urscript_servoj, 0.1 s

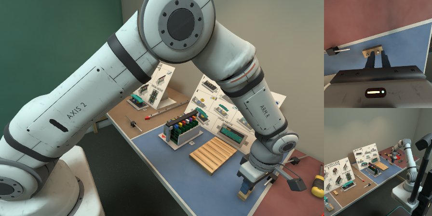R joints 28 44 92 0 44 -110, 581 -274 49, 0 0 -100, -99 13 0, 18. Torso joints 484. Base. Camera 171 -338 517, 51 70 -51, 82 -58 3
servoj([0.4838, 0.7681, 1.6104, -0.0013, 0.7632, -1.9251])
rq_move(213)
set_torso([0.484])
set_base([0.000, 0.000, 0.0000])

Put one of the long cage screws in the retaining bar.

servoj([0.4834, 0.7833, 1.6111, -0.0018, 0.7475, -1.9240])
set_base([0.000, 0.000, 0.0001])
